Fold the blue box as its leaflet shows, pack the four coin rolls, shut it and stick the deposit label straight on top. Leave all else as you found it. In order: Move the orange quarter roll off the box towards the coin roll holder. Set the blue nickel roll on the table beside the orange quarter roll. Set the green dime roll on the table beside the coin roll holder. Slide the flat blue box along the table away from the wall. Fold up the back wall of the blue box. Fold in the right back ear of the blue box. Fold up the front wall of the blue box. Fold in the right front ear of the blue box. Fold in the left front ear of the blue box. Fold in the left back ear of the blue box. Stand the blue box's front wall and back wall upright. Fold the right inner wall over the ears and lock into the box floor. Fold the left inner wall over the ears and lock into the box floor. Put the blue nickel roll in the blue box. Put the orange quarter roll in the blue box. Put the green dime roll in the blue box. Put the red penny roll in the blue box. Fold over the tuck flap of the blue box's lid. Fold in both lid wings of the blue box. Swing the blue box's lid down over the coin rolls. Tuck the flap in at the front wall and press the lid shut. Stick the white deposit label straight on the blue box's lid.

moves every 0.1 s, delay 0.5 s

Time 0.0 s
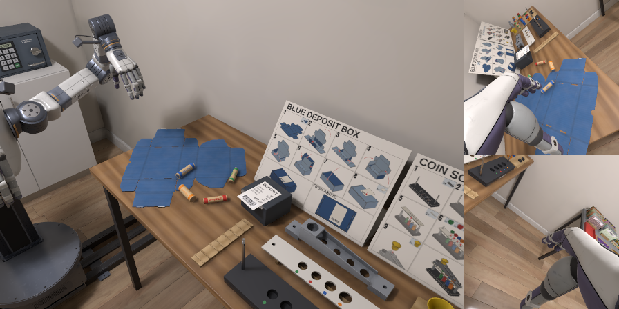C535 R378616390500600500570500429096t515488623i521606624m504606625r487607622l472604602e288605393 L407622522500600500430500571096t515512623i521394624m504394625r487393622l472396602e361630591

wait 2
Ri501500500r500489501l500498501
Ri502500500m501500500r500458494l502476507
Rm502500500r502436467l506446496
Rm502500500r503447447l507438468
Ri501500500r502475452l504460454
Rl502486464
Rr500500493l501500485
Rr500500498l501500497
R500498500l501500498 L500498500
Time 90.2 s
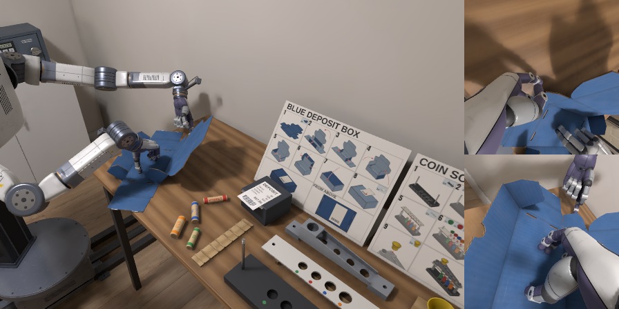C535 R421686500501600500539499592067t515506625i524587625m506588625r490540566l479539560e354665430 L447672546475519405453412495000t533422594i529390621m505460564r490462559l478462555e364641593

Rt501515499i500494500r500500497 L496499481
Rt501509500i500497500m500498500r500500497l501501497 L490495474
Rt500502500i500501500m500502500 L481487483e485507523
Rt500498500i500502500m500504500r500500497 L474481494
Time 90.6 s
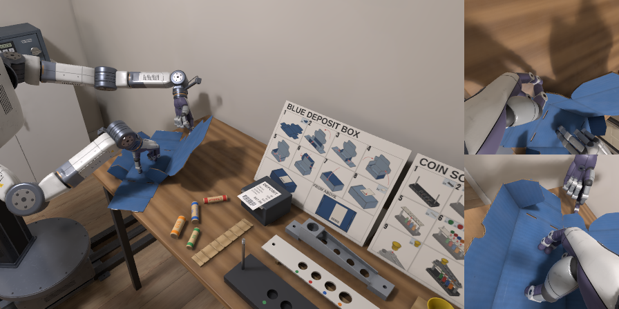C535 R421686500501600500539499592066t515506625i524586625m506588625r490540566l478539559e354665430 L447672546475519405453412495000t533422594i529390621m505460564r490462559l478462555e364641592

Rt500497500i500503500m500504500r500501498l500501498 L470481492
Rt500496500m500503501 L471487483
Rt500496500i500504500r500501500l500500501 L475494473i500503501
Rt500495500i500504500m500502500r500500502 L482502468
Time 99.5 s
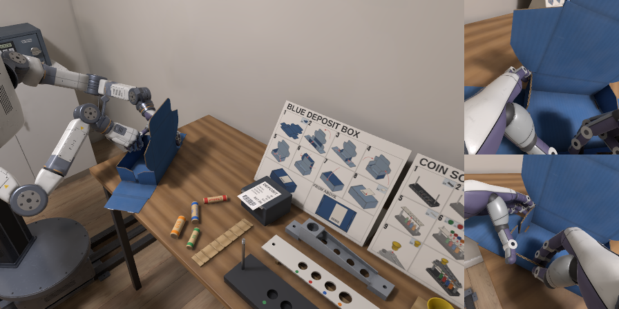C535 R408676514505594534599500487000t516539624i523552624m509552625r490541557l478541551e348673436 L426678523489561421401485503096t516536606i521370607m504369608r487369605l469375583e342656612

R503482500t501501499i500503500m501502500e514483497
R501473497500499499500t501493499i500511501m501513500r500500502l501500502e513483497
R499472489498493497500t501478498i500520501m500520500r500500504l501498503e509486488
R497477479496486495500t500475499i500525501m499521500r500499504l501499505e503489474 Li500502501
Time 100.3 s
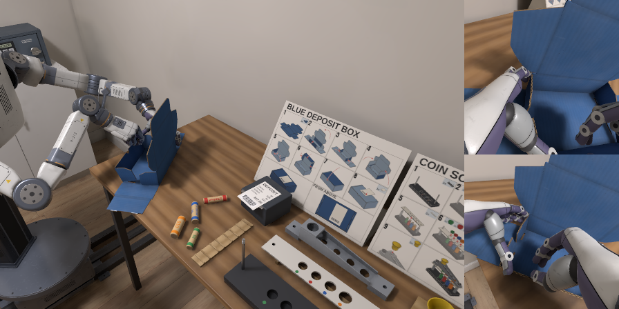C535 R409667512507594533599498484022t515527624i524564625m510565625r490540560l479539554e354666434 L426678523489561421401485503096t515537606i521371608m504369608r487369605l469375583e342656612

R493493461493472490500r500500502l500500502 Li500501500
R493493459493472490500
R493494458494474490500r500501501 Lt499499501i501501500
R494496455497475490500r500501501 Li501500500
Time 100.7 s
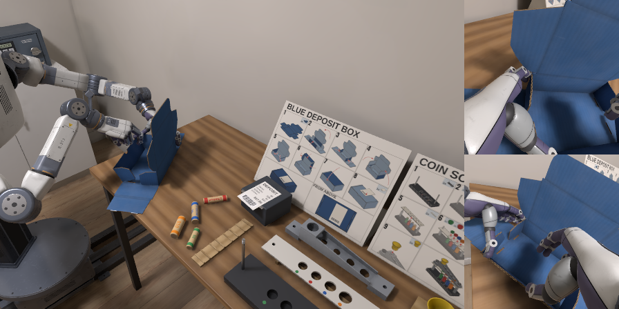C535 R407662498509596527597486518057t515510624i524582626m507582625r490540563l479539557e350663415 L426678523489561421401485503096t515537606i521371608m504369608r487369605l469375583e342656612

R494500450500477489500
R495504445504480489500
R495508441508483489500
R496511439511485489500
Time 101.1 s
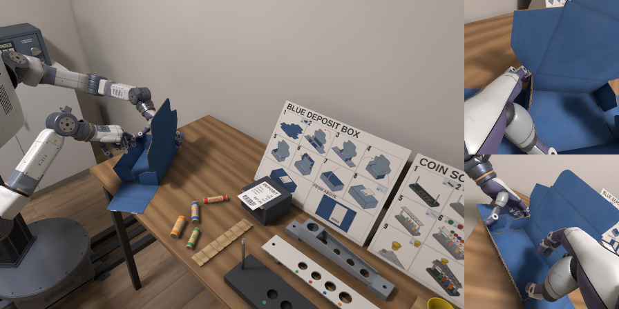C535 R405659481514597522580476555056t515511625i524582626m506583625r490540565l479539559e340657395 L426678523489561421401485503096t515537606i521371607m504369608r487369605l469375583e342656612

R495517443514490489500 Lt499500500i500500501
R493523451515494488500
R489531463516500487500 Li499501501
R487537474516506486500
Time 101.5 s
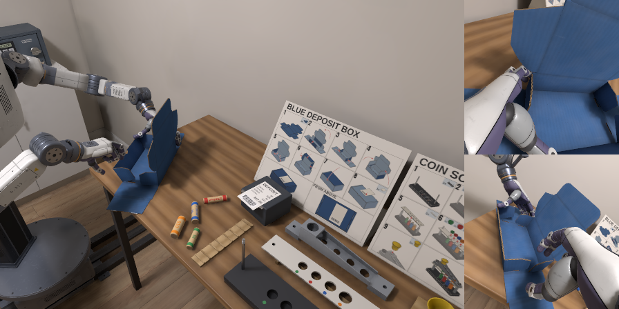C535 R403660460521593531556462573056t515511625i524582626m506583625r490540566l479539559e321652378 L426678523489561421401485503096t515536606i522371607m504369608r487369605l469375583e342656612

R484545485517512486500
R482550493517516485500
R480554498518518485500
R483554501517518485500
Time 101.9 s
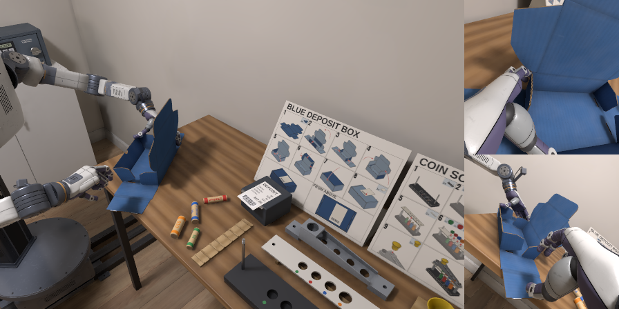C535 R400670438536577553541436565056t515511625i524582626m506583625r490540566l479539559e301657374 L426678523489561421401485503096t515536606i521370607m504369608r487369605l469375583e342656612

R490552505515514486500
R498545510512509487500e501530565
R507531516508504490500
R514517519504502494500
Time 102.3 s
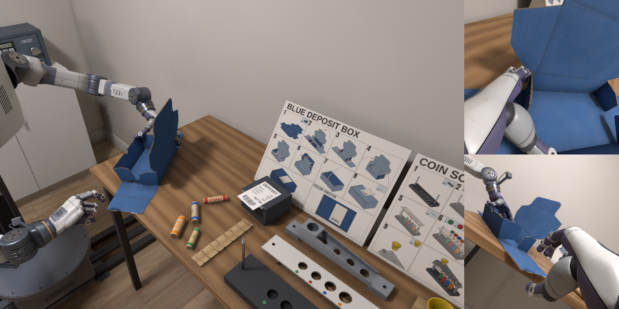C535 R395686435559556558538417541056t515511625i524582626m506583625r490540566l479539559e279681394 L426678523489561421401485503096t515536606i521370607m504369608r487369605l469375583e342656612

R519507522
R517501520 Li500502502
R511499512
hold
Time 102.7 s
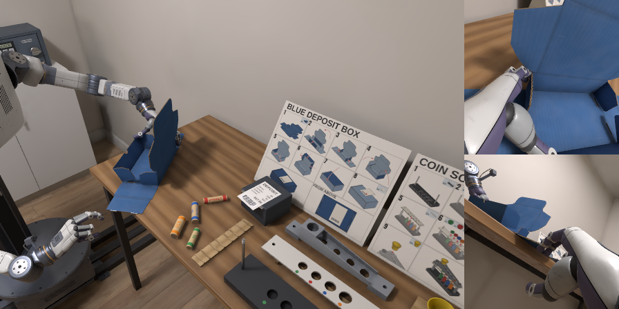C535 R395704439576532556526405519056t515511625i524582626m506583625r490540566l479539559e276695421 L426678523489561421401485503096t515536606i521370607m504369608r487369605l469375583e342656612

Li500502501
hold
hold
R504500497500498500500
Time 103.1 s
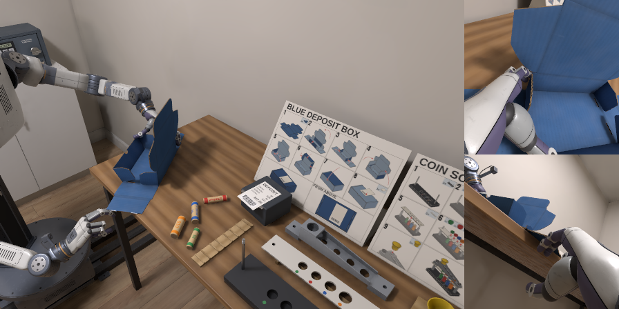C535 R400705445577531556525405518056t515511625i524582626m506583625r490540566l479539559e282697427 L426678523489561421401485503096t515536606i521370607m504369608r487369605l469375583e342656612

R509500493500495500500
R509500492 Lt500500499
hold
hold
hold
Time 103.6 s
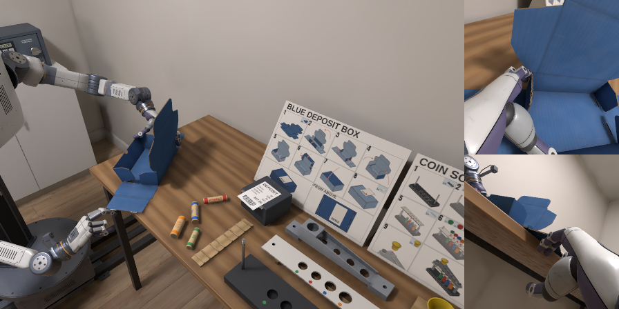C535 R401705444576531558524405519056t515511625i524582626m506583625r490540566l479539559e283697426 L426678523489561421401485503096t515536606i521370607m504369608r487369605l469375583e342656612

Lt499499501
R501495500499498502500
R501480499495495506500e497491473
R502465499491492509500e497483454 Lt499498501
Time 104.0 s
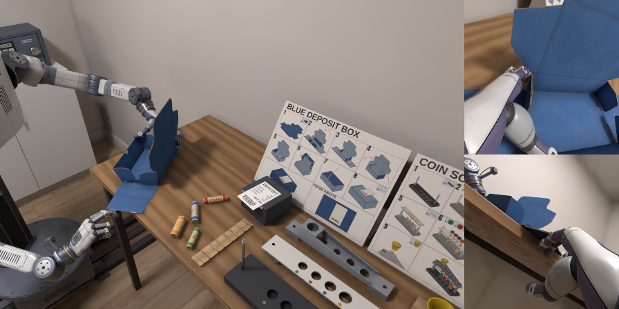C535 R403705443574531560524405520056t515511625i524582626m506583625r490540566l479539559e287697423 L426678523489561421401485503096t515537605i521371607m504369608r487369605l469375583e342656612

R502458500489490511500e503475443 Li500501500
R503458503488489512500e512469441
R506459506487488512500m500500501e523461441
R508461508486486511500 Lt500499502
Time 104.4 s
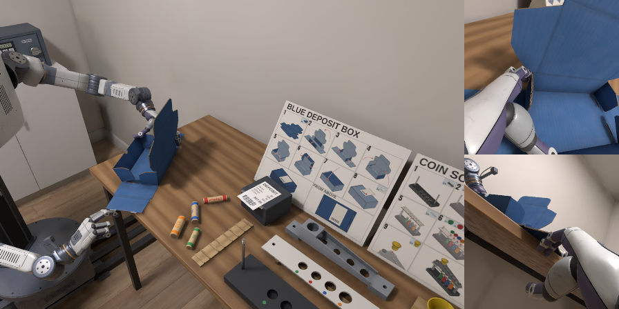C535 R403702443571535561527406523056t515511625i524582626m506583625r490540566l479539559e286695419 L426678523489561421401485503096t515537605i521371607m504369608r487369605l469375583e342656612

R509463511487485510500
R511466514488483509500 Li501502502
R513471521490481507500 Lt499499501
R516476526493480504500
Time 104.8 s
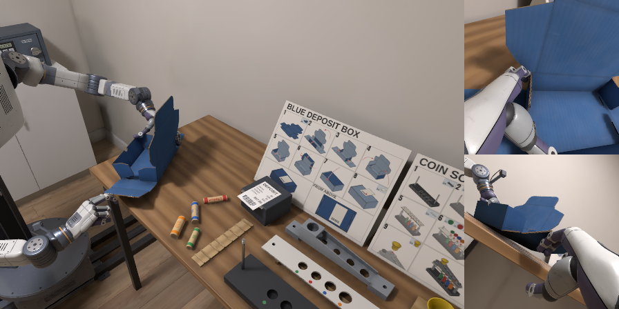C535 R404684445552558563536419546056t515511625i524582626m506582625r490540566l479539559e291683396 L426678524489561421401485503096t515536606i520370606m504369608r487369605l469375583e342656612

R518482532497479502500 Li501502502
R517488534499481501500 Lt499500500
R516492537499485500500m500501500 Li501502502
R514496539497489500500m500501499
